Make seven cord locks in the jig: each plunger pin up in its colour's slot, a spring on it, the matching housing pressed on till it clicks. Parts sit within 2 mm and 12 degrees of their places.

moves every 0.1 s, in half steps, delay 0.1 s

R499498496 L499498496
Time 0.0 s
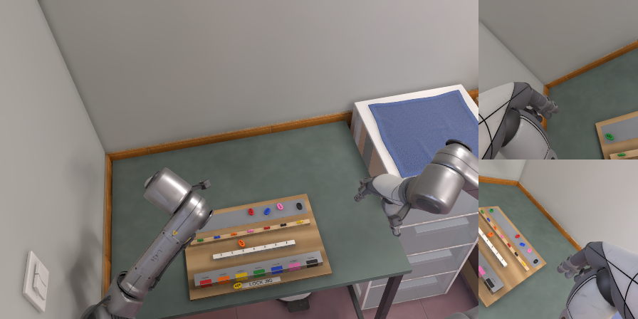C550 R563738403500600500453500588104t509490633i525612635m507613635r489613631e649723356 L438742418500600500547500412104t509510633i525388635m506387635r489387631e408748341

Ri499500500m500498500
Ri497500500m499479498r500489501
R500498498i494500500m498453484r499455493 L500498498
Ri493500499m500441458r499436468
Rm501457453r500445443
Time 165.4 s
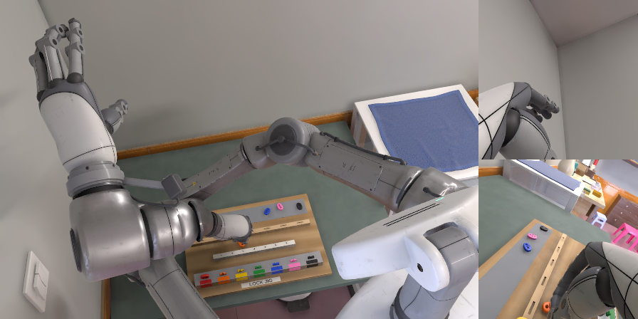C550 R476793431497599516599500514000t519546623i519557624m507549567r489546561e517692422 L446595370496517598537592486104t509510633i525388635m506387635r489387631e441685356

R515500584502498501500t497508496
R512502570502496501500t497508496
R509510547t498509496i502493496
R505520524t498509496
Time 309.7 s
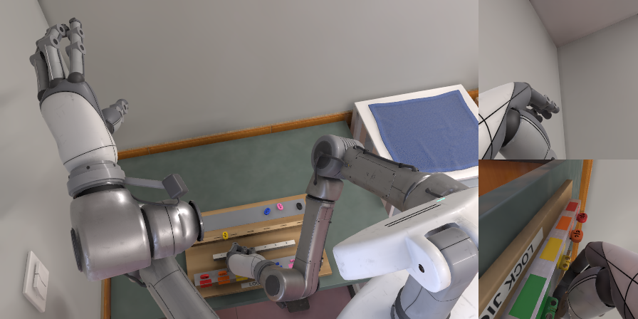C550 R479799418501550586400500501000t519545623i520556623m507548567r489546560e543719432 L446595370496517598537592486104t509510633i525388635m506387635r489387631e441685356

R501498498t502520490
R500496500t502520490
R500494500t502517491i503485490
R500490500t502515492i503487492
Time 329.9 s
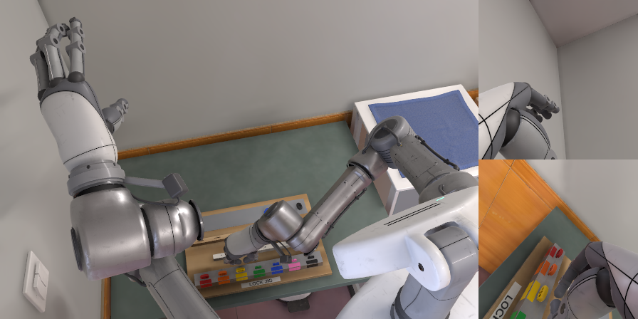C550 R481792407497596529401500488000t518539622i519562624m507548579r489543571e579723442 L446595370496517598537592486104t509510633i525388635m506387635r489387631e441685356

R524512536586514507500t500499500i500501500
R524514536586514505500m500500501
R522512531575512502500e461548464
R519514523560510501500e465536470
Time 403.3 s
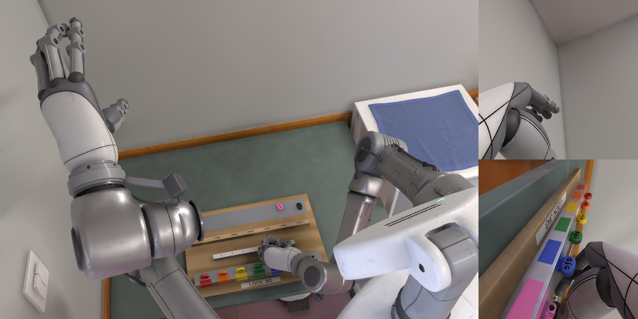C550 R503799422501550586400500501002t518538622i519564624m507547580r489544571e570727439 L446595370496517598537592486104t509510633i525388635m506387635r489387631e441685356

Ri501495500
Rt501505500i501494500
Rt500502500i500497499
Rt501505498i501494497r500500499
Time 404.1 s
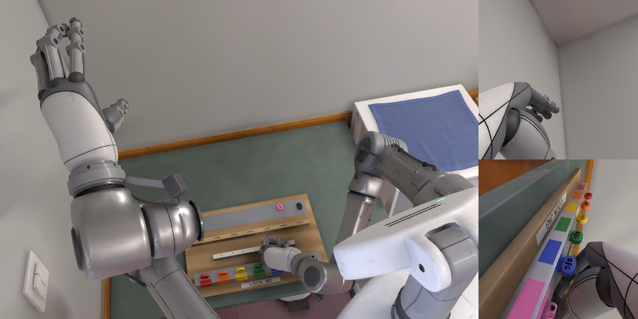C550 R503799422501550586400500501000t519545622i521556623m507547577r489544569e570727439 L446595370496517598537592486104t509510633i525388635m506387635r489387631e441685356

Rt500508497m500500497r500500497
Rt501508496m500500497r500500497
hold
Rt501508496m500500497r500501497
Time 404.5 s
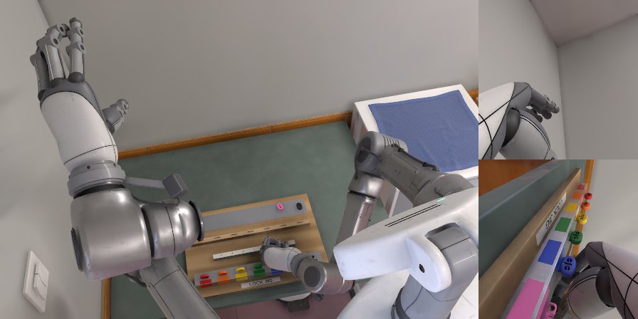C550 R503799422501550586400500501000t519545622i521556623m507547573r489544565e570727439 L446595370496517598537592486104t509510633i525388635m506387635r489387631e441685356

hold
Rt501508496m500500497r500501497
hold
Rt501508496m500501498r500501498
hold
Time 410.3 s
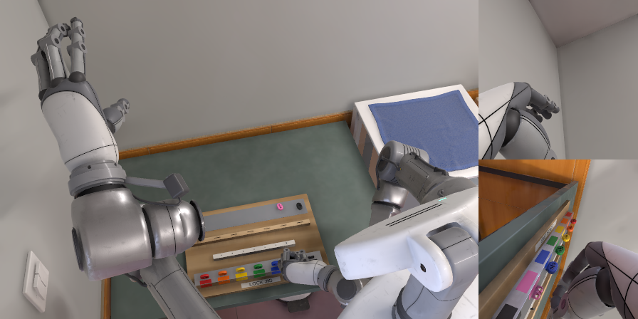C550 R514791408486541590401500484000t519546623i520556623m507548568r489547561e586735435 L446595370496517598537592486104t509510633i525388635m506387635r489387631e441685356

R502500494502498501500t502519490e508504497
Rt502519490e502500501
Rt502519490
Rt502519490
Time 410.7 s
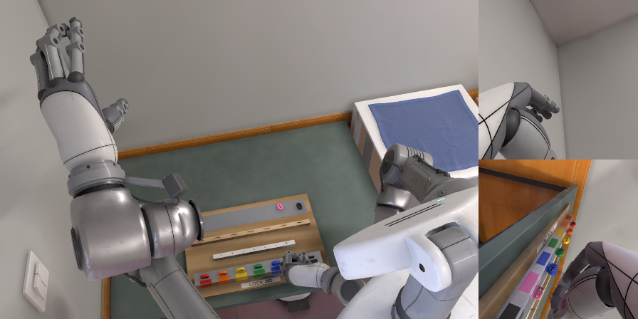C550 R514791408485541590401500483000t519546623i520556623m507548568r489547561e587736435 L446595370496517598537592486104t509510633i525388635m506387635r489387631e441685356

R501500498502500501500t502519490
R499502497504500500500t502519490e507508494
R500504496509500499500t502519490e515520485
R500506494515500500500t502519490
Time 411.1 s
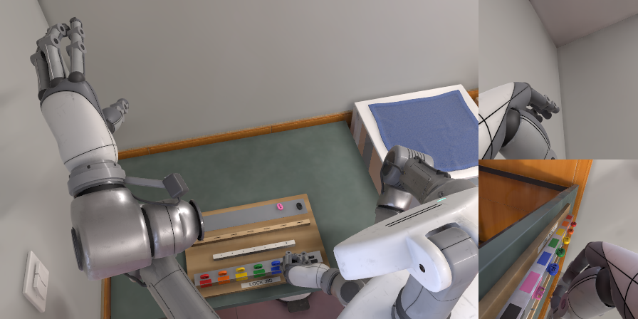C550 R514792408485536592401501484000t519546623i520556623m507548568r489547561e588738433 L446595370496517598537592486104t509510633i525388635m506387635r489387631e441685356

R502506494517500500500t502519490e503524482
R502506494513500501500t502519490e509520484
R502504496506500500500t502519490e513516488
R501504498t502519490e515512491
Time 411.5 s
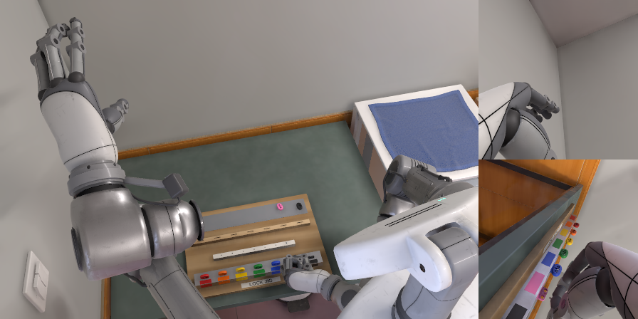C550 R515793407485529594401502484000t519546623i520556623m507548568r489547561e590742430 L446595370496517598537592486104t509510633i525388635m506387635r489387631e441685356

R501504498t502519490e513508495
R501504498t502519490
Rt502519490
R501502498t502519490
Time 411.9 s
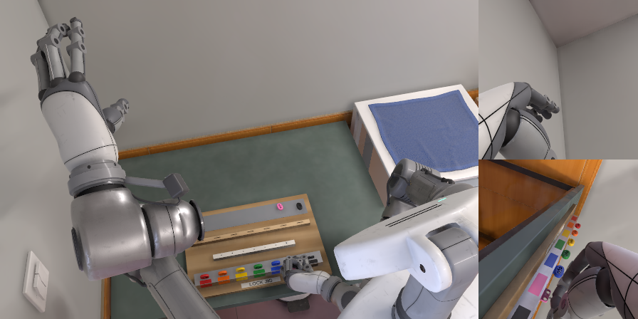C550 R515794407485529594401502484000t519546623i520556623m507548568r489547561e592744429 L446595370496517598537592486104t509510633i525388635m506387635r489387631e441685356

Rt502519490
R502502496t502519490
Rt502519490
Rt502519490
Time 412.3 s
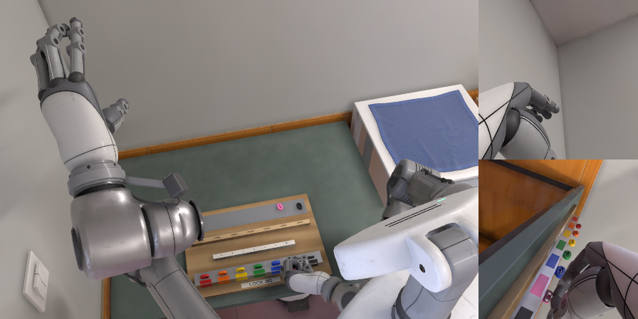C550 R515795407485529594401502484000t519546623i520556623m507548568r489547561e592744428 L446595370496517598537592486104t509510633i525388635m506387635r489387631e441685356

Rt502519490
Rt502519490
Rt502519490
Rt501510495i501491495
Rt500501500i500499500
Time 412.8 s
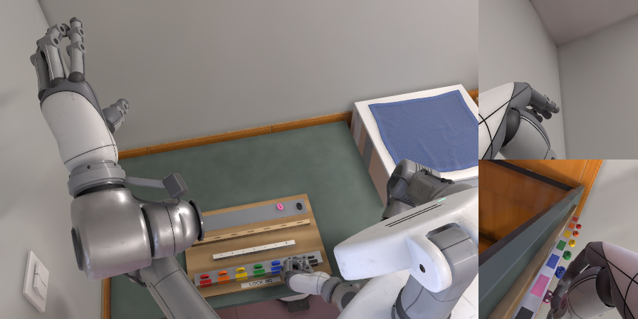C550 R515795407485529594401502484000t519546623i520556623m507548568r489547561e592744428 L446595370496517598537592486104t509510633i525388635m506387635r489387631e441685356

Rt500499500i500501500
hold
Rt500498500i500502500
Rt500497500i500503500m500500502r500499502
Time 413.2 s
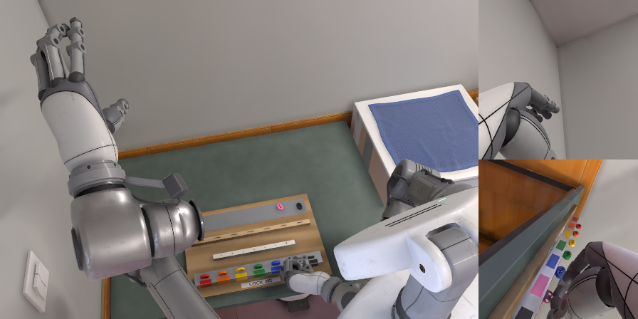C550 R515795407485529594401502484000t519545623i520557624m507548568r489547561e592744428 L446595370496517598537592486104t509510633i525388635m506387635r489387631e441685356

Rt499494500i499506500m500499505r500498505
Rm500500506r500499506
Rm499500507r500499506
Ri500501500r500499505
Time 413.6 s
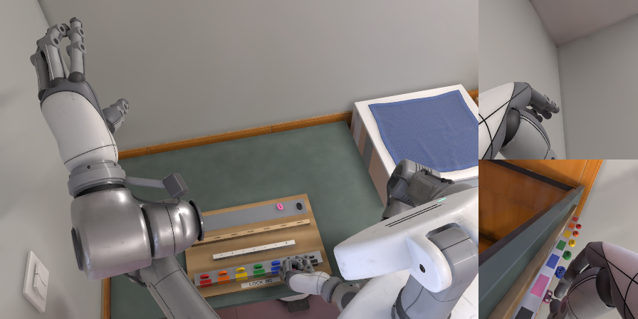C550 R515795407485529594401502484000t518539623i519563624m507548573r489545566e592744428 L446595370496517598537592486104t509510633i525388635m506387635r489387631e441685356

R499496497r500499504
R499494497m500500502r500499503
R500488496t500497499i500503500m500500502
R502480494t499494499i499506500m500500502
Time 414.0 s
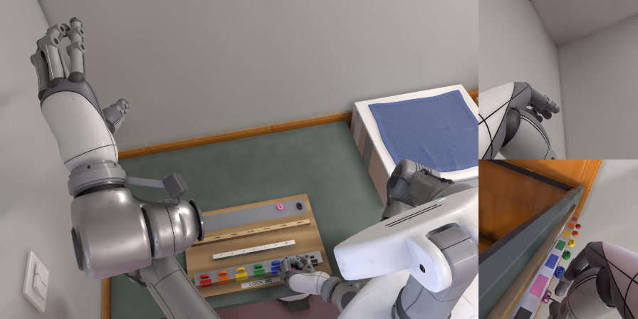C550 R515794407485529594401502484002t518538623i519564624m507548578r489543571e592744429 L446595370496517598537592486104t509510633i525388635m506387635r489387631e441685356

R499480502494506500500t499491500i499509500m500500502
R495486517486518498500t499492500
R490490539471532497500i499504500
R487490559457546500500e505488509
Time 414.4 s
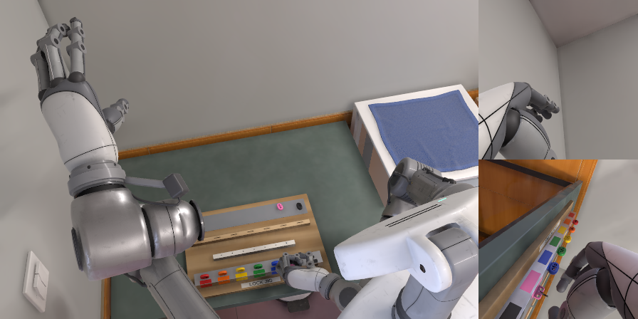C550 R514791409493536593400502492015t516530622i518572624m507547579r489543571e593743429 L446595370496517598537592486104t509510633i525388635m506387635r489387631e441685356

R484490576448556505500e506484511
R484490582444560510500e511484511
R487488585444562516500e517484511
R489490584447562524500e520486508
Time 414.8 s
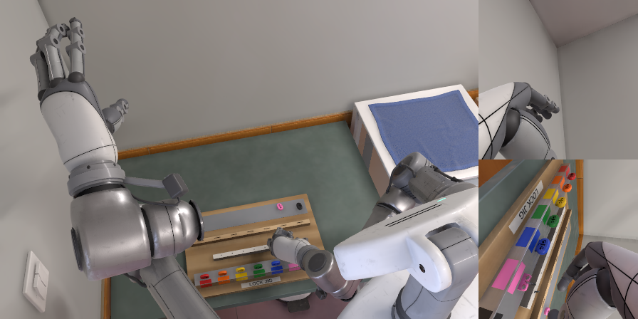C550 R512791425524569569405502531016t516528622i518573624m507547580r489543571e595740431 L446595370496517598537592486104t509510633i525388635m506387635r489387631e441685356

R490490587450564532500e526488504
R492492588454564538500e530492501
R495492586459564542500
R498494585466562547500
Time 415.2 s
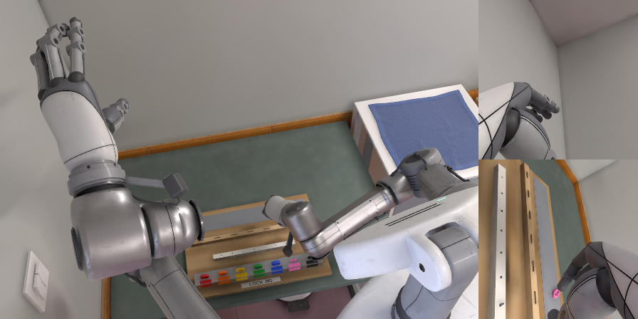C550 R510791441528592526429502570016t516528622i518573624m507547580r489543571e601738432 L446595370496517598537592486104t509510633i525388635m506387635r489387631e441685356

R499498577473556545500
R502506564482548538500
R502516542491534527500
R501528520496518516500
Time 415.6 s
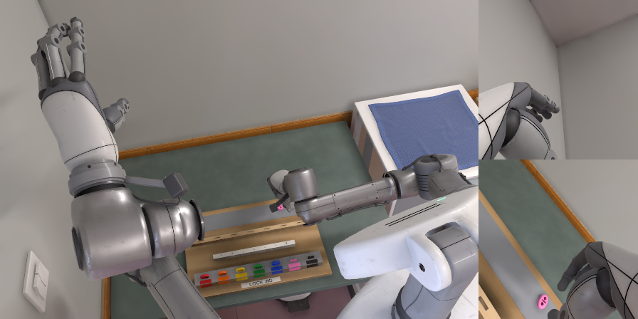C550 R509792456505600501460501592016t516528622i517573624m507547580r489543571e607742428 L446595371496517598537592486104t509510633i525388635m506387635r489387631e441685356

R500530504e500512489
R499520497e497504497
R499510497502500501500
hold
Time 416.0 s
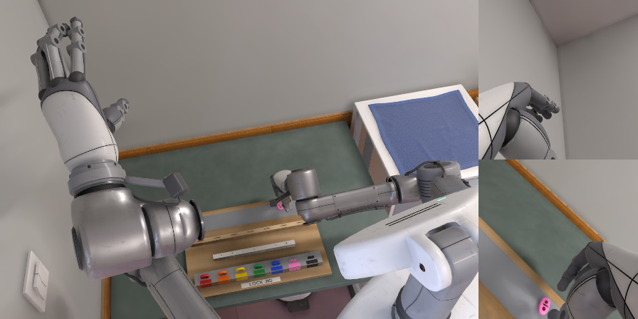C550 R509797457500600500464500593016t516528622i517573624m507547580r489543571e607743426 L446595371496517598537592486104t509510633i525388635m506387635r489387631e441685356

hold
hold
R501500498
R499504497
R498512495500498500500
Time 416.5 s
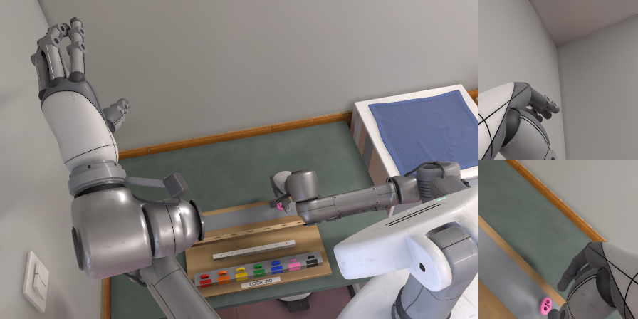C550 R509798457500600500464500593016t516528622i517573624m507547580r489543571e607744426 L446595370496517598537592486104t509510633i525388635m506387635r489387631e441685356

R498518495500496500500
R497516497
R497508497502498501500
R499506497
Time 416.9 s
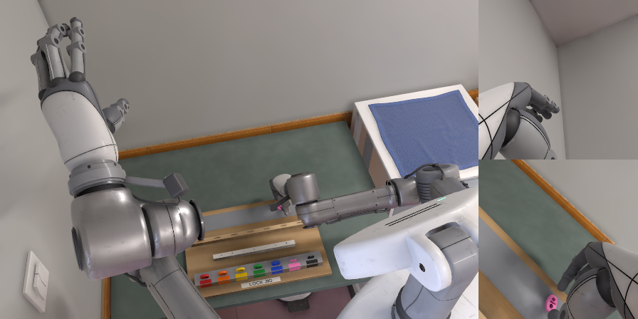C550 R508801457500600500462500593016t516528622i517573624m507547580r489543571e607745425 L446595371496517598537592486104t509510633i525388635m506387635r489387631e441685356

R500508496
R499506497
R499504497
R501502498
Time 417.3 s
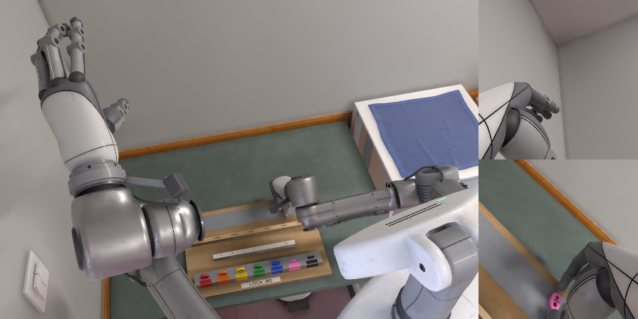C550 R508803457500600500462500593016t516528622i517573624m507547580r489543571e607746425 L446595370496517598537592486104t509510633i525388635m506387635r489387631e441685356

Rt500502500i500498500
R501498498t501505500i501495500
hold
R499498497t501505500i501495500m500500501
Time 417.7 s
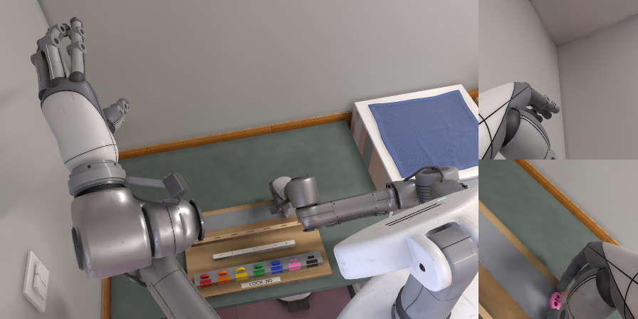C550 R508803457500600500462500593012t516531622i518570624m507547580r489543571e607746424 L446595370496517598537592486104t509510633i525388635m506387635r489387631e441685356

Rt501505500i500495500
Rt500502500i500497500
Rt500502499i500497498m500500499r500500499
Rt500504498i501495497m500500496r500500497
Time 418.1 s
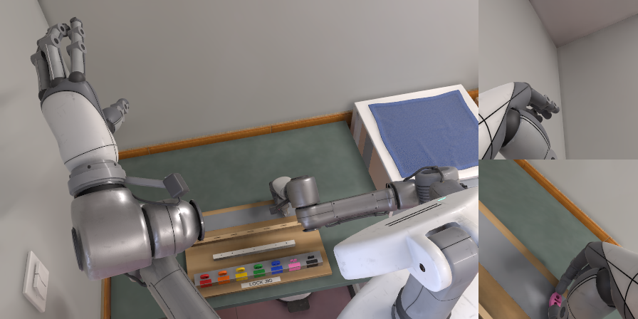C550 R508803457500600500462500593008t517534622i518567624m507547580r489543571e607746424 L446595370496517598537592486104t509510633i525388635m506387635r489387631e441685356

hold
R501498498t501506499m500500497r500500497
R501496498t500506499m500500497r500500497
R501494498t500506499m500500497r500500497
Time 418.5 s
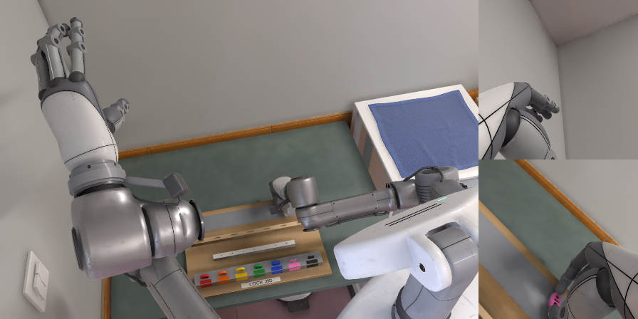C550 R508803457500600500462500593007t517534622i519567623m507547575r489543567e607746424 L446595370496517598537592486104t509510633i525388635m506387635r489387631e441685356

R499492497t500506498m500500497r500500497
R499488497t500505498m500500497r500501497
R499486497
R502478496500498500500m500500497r500501498
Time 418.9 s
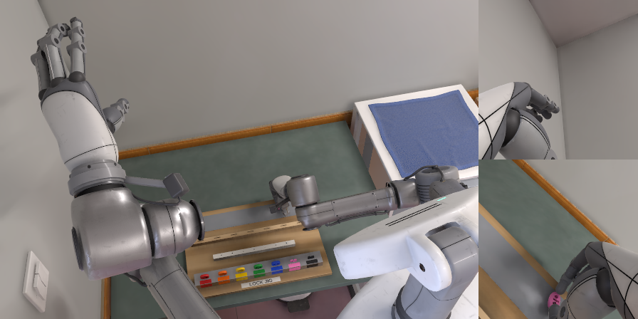C550 R508801457500600500462500593007t517534622i519567623m507547572r489544564e607745425 L446595371496517598537592486104t509510633i525388635m506387635r489387631e441685356

R502472496500494500500
R503476493500478500500t500505499m500501498r500501499
R505484487500456500500e531458524
R508492481500434500500e545440532
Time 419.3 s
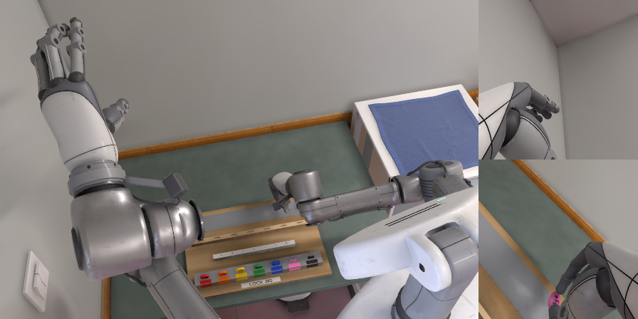C550 R508797455500600500448500585007t517534622i519567623m507548569r489545562e611740428 L446595370496517598537592486104t509510633i525388635m506387635r489387631e441685356

R511496479500418500500
R512498477498408499500
R510498476498406499500
R510498476497406501500
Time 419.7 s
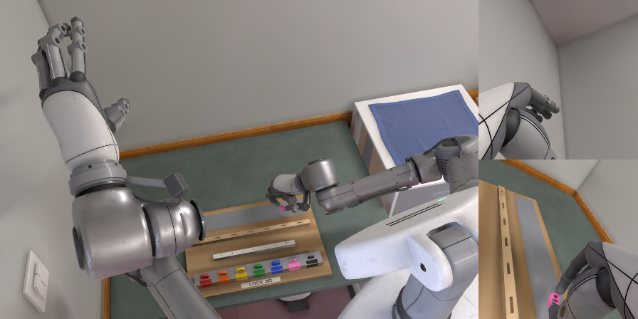C550 R510797451501600501407501538007t517534623i519567623m507548569r489545562e619724436 L446595371496517598537592486104t509510633i525388635m506387635r489387631e441685356

R510498476497408501500
R510496480497420501500e449378557
R509494484497432501500
R509494489500440500500
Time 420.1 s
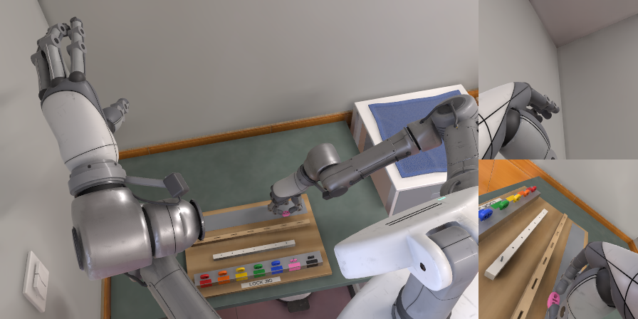C550 R512797447500600500402500480007t517534623i519567623m507548569r489545562e611701446 L446595371496517598537592486104t509510633i525388635m506387635r489387631e441685356

R507496488501440498500e446454521
R508496481499436497500t500505498i500496499e465502507
R508496475496428498500e467526502
R506496474498418499500e459532500
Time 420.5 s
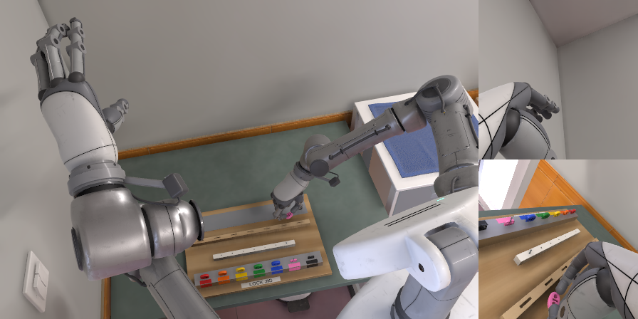C550 R514797444500600501421501438007t517535622i518567624m507548569r489545562e603697449 L446595371496517598537592486104t509510633i525388635m506387635r489387631e441685356

R506496474498412499500e445532501
R506496474499414497500e436526502
R505496478499424497500e436518502
R504498484499448497500
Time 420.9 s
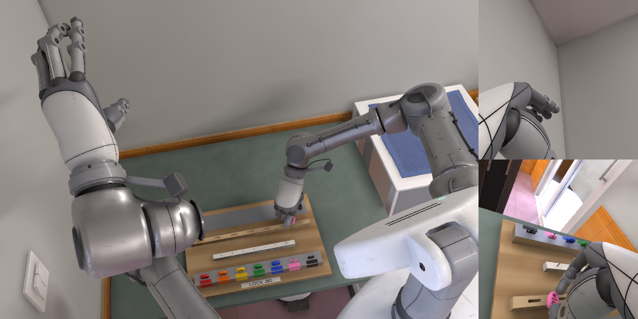C550 R516797440499600501474500403007t517535622i518567624m507548569r489545562e593701449 L446595371496517598537592486104t509510633i525388635m506387635r489387631e441685356

R504498491499472497500
hold
R499498497500496500500t500503499m500500501
R499498497t499503499i500497499m500499502r500500501
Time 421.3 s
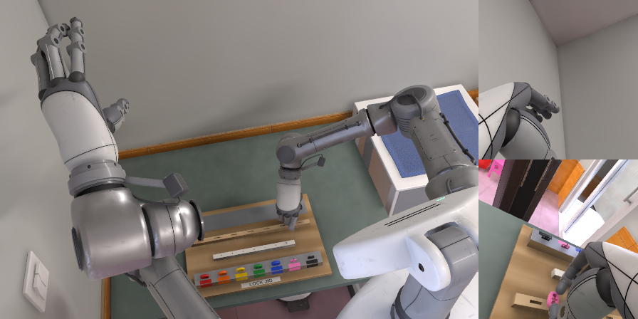C550 R516797439500600500482500402007t517535622i518567624m507548569r489545562e590702449 L446595370496517598537592486104t509510633i525388635m506387635r489387631e441685356

Rt499503499m500499503r500500502
R499498497t499503499r500499502
R494502498t499503499m500500502r500499502
R490506498501500498500t499503499
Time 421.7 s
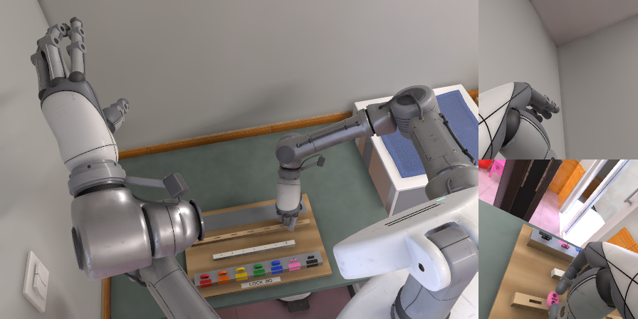C550 R515797439500600500482500402006t517535622i518567624m507547572r489545564e590702449 L446595371496517598537592486104t509510633i525388635m506387635r489387631e441685356

R492508499t499503499
R497506497t499503499i501497499
R502504496t499503499
R501502498t499503499
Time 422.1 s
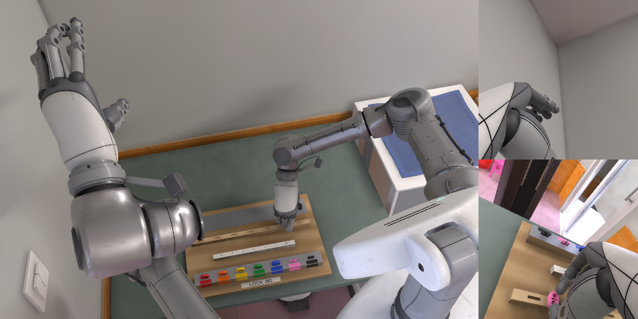C550 R514799439500600500482500402007t517535622i519567624m507547573r489544565e588704449 L446595371496517598537592486104t509510633i525388635m506387635r489387631e441685356

R501502498t499503499
Rt499502499i500498499
Rt499500500i500501500m500500501r500500501
Rt499496501i499504501m500500502r500499503
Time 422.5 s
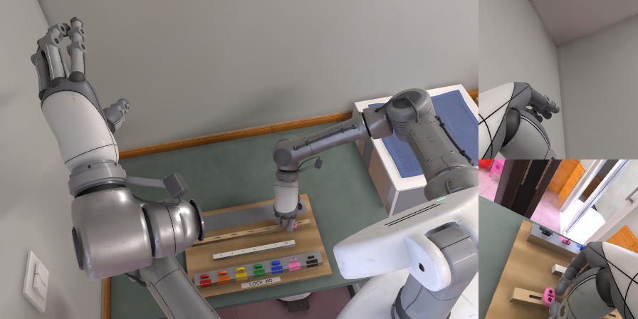C550 R515800439500600500482500402004t517537621i519565623m507547573r489544565e588704449 L446595371496517598537592486104t509510633i525388635m506387635r489387631e441685356

Rt499492501i499507501m500501503r500499505
Rt499492500i499508500m500500505
Rt499494500m500499505r500500503
Rm500499504r500500502
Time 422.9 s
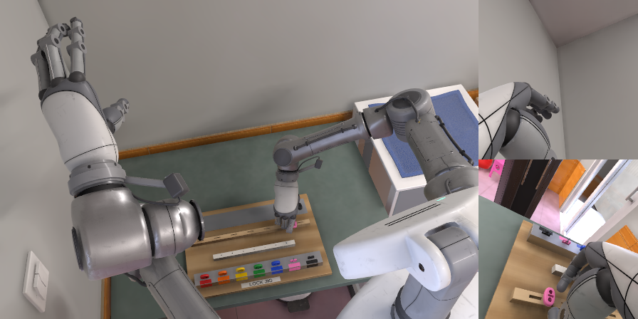C550 R515800439500600500482500402017t516528622i518574624m507547579r489543570e588704449 L446595371496517598537592486104t509510633i525388635m506387635r489387631e441685356

hold
hold
R499494497
R499488497500502500500
R501480498500506500500
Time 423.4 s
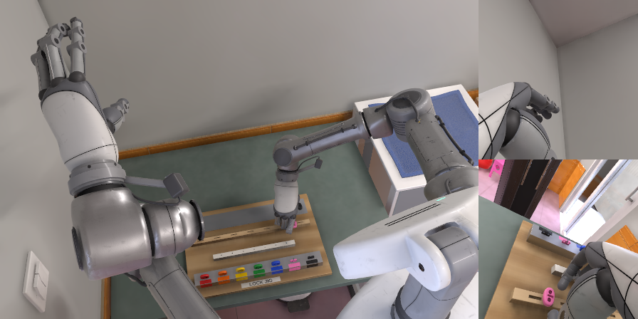C550 R514799439500600500481500402017t516528622i518575624m507547580r489543571e588704449 L446595371496517598537592486104t509510633i525388635m506387635r489387631e441685356

R501478498499514497500
R499484497499536493500
R499492497496562490500e525486502
R503498499491584485500e539480501
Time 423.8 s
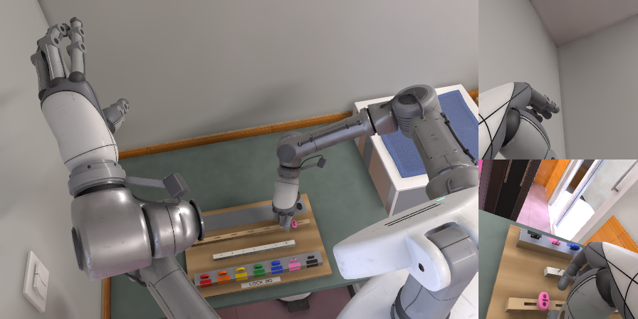C550 R514796439505600498457500410017t516528622i518575624m507547580r489543571e593701449 L446595370496517598537592486104t509510633i525388635m506387635r489387631e441685356

R504498502487598484500
R504500502484604487500
R504498502484600491500e544472498
R503498499486576497500
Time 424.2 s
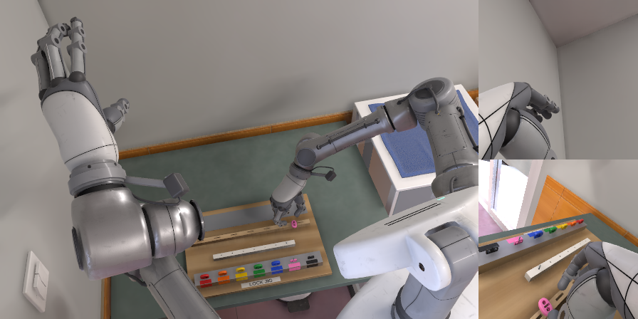C550 R515796440509598482409501460018t516527622i518575624m507547580r489543571e603695449 L446595371496517598537592486104t509510633i525388635m506387635r489387631e441685356

R503498499490554498500
R503500497492544499500
R504500500492542499500
R503500497491542501500e514498497
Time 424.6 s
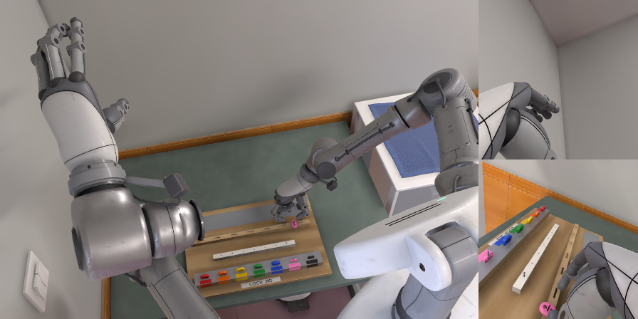C550 R516796440502596473400500494018t516527622i518575624m507547580r489543571e605690449 L446595371496517598537592486104t509510633i525388635m506387635r489387631e441685356

R502498494490546503500
R504498491490548503500
R509500495490552503500
R506500500491554505500
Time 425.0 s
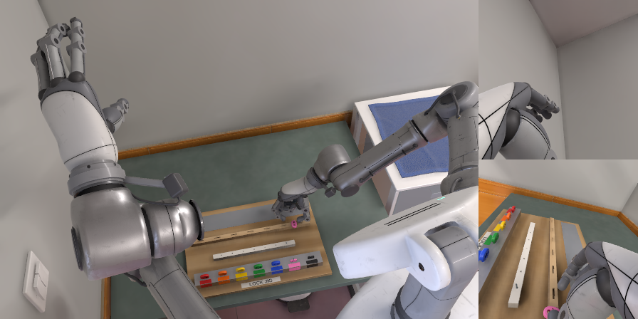C550 R516796439491594467404501528018t516527622i518575624m507547580r489543571e620703443 L446595371496517598537592486104t509510633i525388635m506387635r489387631e441685356

R505502498489564506500
R507502499487578510500
R510502497488590513500
R512502496489598515500
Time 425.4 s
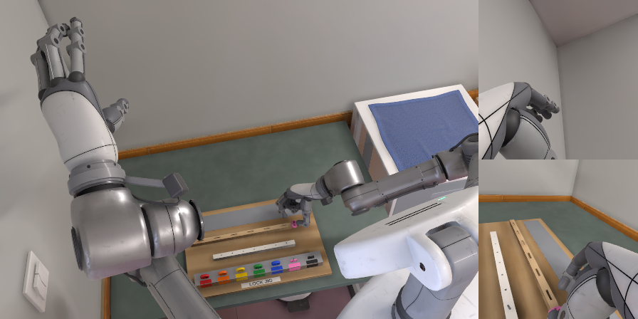C550 R516796439469590469430500572018t516527622i518575624m507547580r489543571e635730424 L446595371496517598537592486104t509510633i525388635m506387635r489387631e441685356

R513502495491602518500e508668337
R513504495494602519500e475656330
R511510494498588516500e453626347
R507518494500564511500e450586384
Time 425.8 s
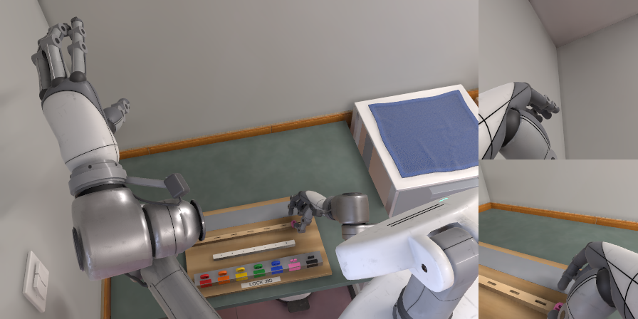C550 R517796439444582495491500600018t516527622i518575624m507547580r489543571e633760392 L446595370496517598537592486104t509510633i525388635m506387635r489387631e441685356

R504522495500536504500
R503520499501516503500
R504512500
hold
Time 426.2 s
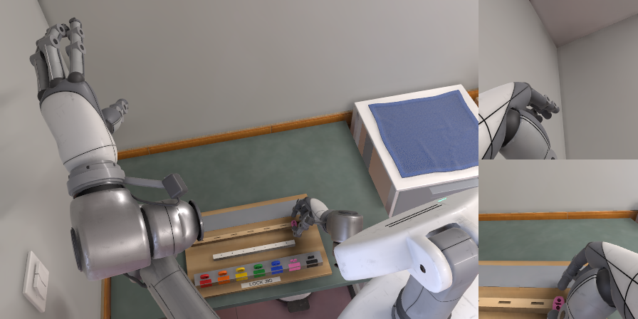C550 R517799439441581505507500600018t516527622i518575624m507547580r489543571e628766382 L446595371496517598537592486104t509510633i525388635m506387635r489387631e441685356

R503500499
R501500498
hold
hold
R503502497500496500500
